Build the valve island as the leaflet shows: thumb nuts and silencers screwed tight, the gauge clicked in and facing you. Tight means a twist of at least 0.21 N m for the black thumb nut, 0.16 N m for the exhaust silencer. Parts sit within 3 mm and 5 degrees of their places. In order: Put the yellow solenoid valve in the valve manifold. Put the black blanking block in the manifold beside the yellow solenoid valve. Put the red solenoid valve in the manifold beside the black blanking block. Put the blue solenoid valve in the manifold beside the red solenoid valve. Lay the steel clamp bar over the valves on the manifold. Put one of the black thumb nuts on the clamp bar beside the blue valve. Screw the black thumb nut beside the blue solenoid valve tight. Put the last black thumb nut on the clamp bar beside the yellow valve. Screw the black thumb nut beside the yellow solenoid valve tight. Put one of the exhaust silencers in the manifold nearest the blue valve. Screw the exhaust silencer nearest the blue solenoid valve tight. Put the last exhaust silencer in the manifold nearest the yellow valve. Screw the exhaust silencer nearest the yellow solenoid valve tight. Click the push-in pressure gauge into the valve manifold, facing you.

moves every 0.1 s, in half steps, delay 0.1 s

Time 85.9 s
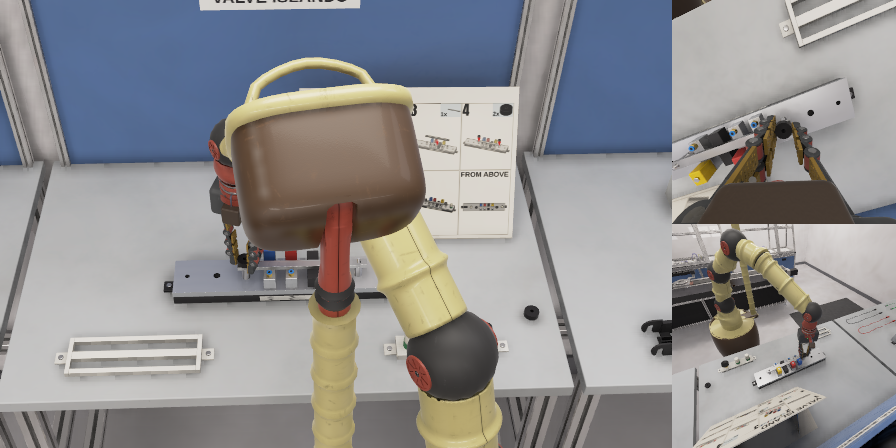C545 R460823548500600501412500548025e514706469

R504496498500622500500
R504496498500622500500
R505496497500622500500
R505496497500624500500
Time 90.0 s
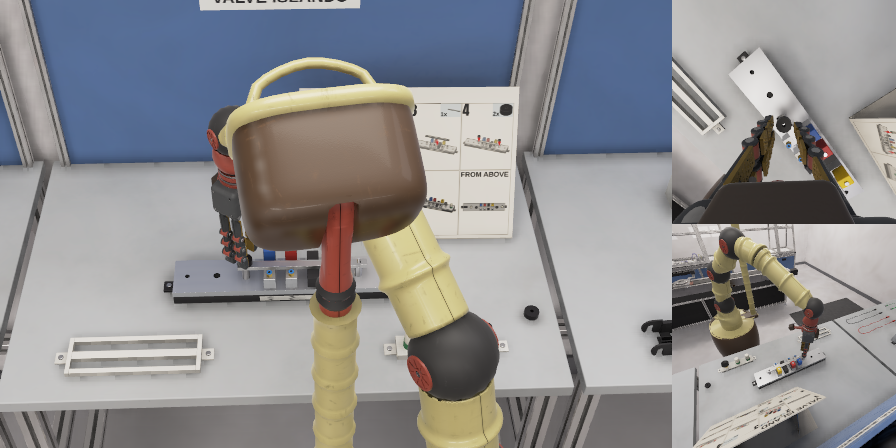C545 R461817548500600500533500594032e515705468

R503496497500376500500
R501498498500376500500
R503496500502376501500
R504496498502376501500
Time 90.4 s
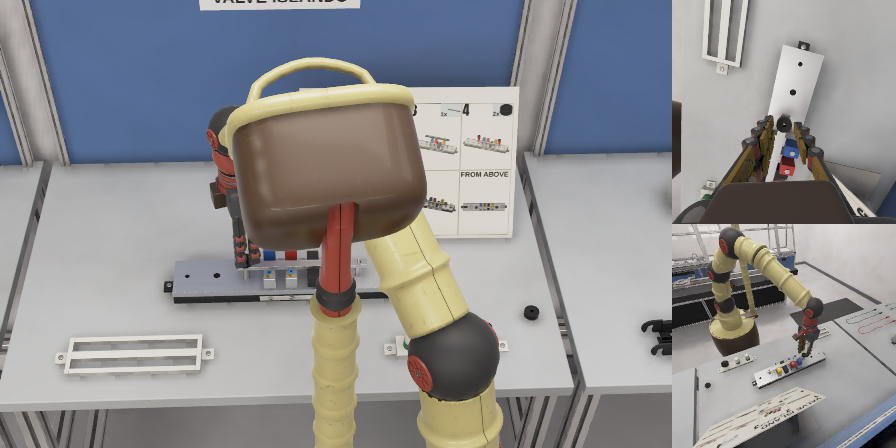C545 R461818548500600500448500585032e515705468

R503498497502376501500
R503502497500376500500
R501508498500376500500
R501514498500382500500
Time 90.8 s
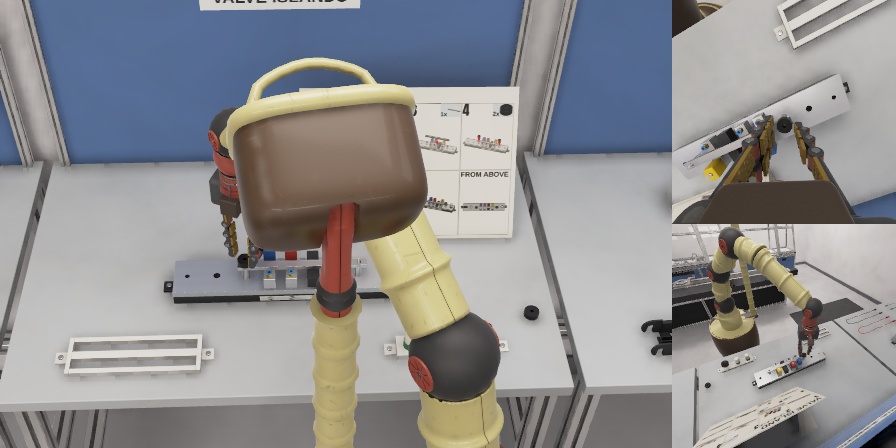C545 R461819548500600500401500514032e515705469

R501520498502410501500
R503518497502442501486
R504510498500472500500
R504500498500488500500
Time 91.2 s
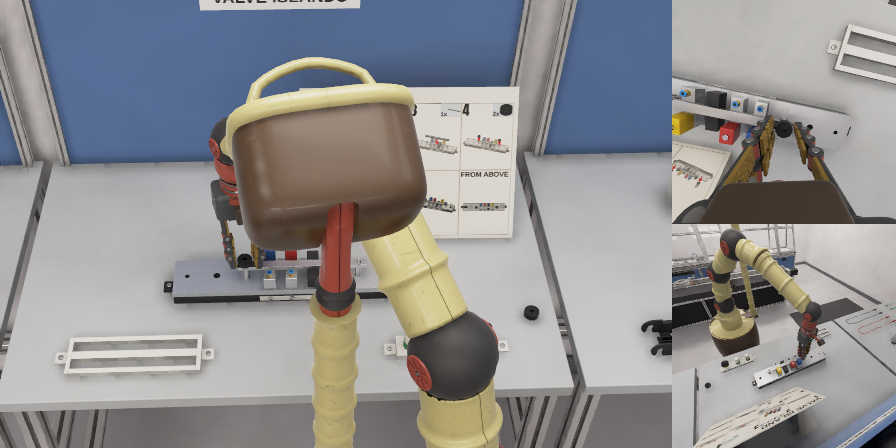C545 R461823548500600500406500467032e514706470

R501496498
hold
hold
R503496497500548500500
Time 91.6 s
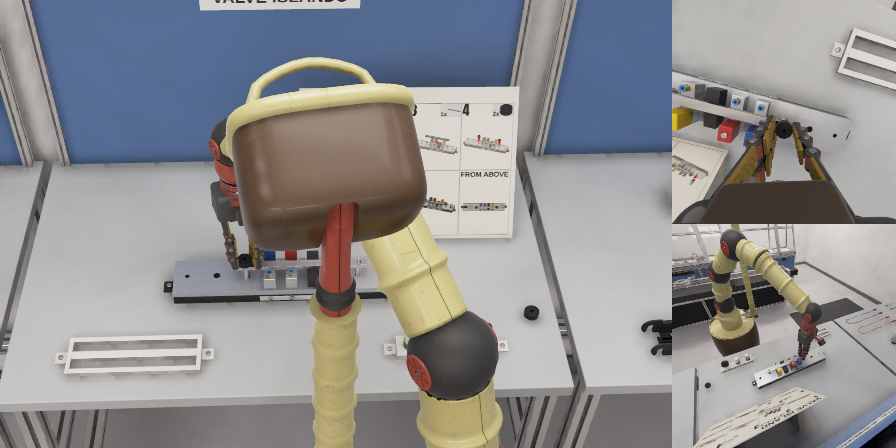C545 R461823548500600500406500466026e514706470

R504496498500598500500
R503496500500622500500
R503496500500622500500
R503496500500622500500
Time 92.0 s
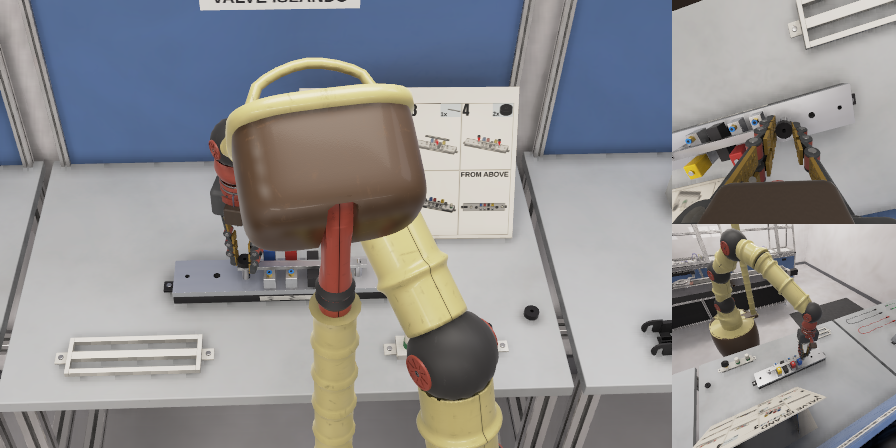C545 R461823548500600500408500540025e514706470

R503496500500622500500
R504496498500622500500
R504496498500622500500
R504496498500624500500
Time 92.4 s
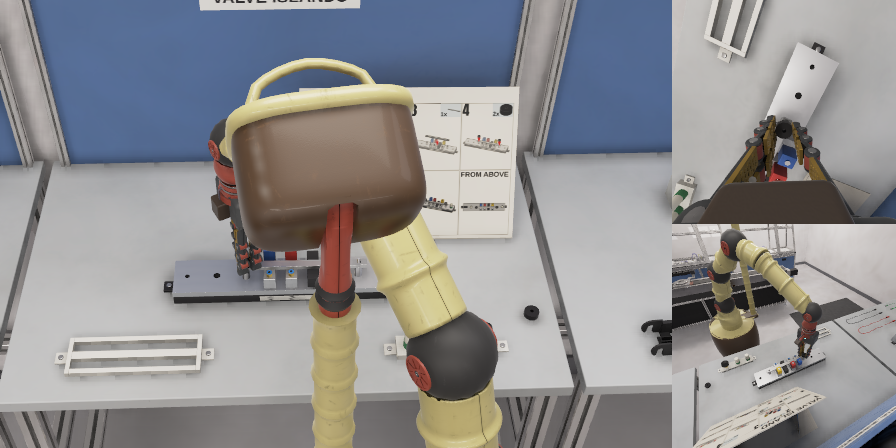C545 R461823548500600500472500596025e514706470

R504496498500624500500
R504496498500622500500
R504496498500622500500
R504496498500624500500
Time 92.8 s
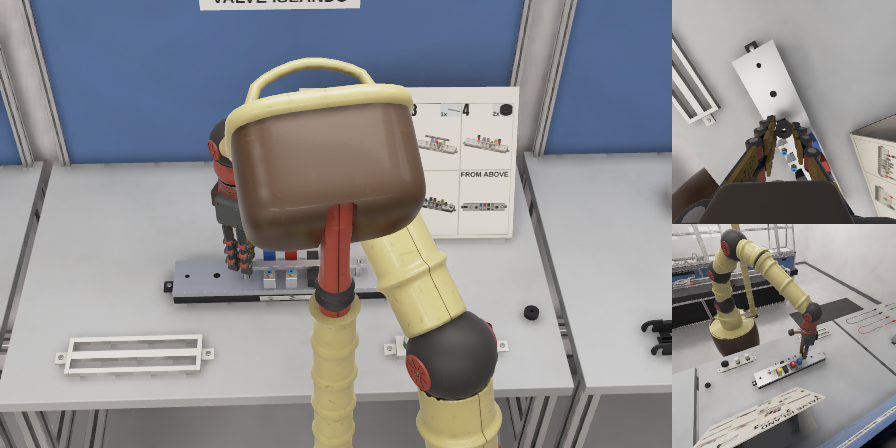C545 R461823548500600500556500583025e514706470

R504496498499624502500
R504496498499622502500
R504496498499622502500
R504496498499622502500
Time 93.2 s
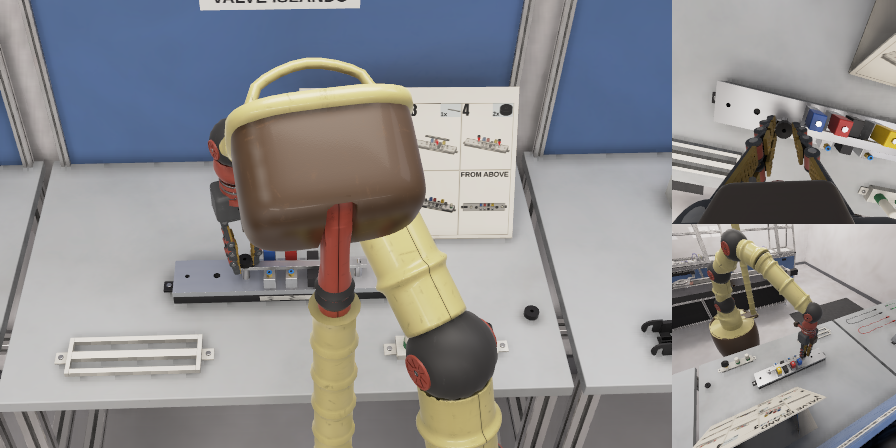C545 R461823548500600500599500511025e514706470

R503496497499622502500
R503496497499624502500
R503496497499624502500
R503496497499622502500
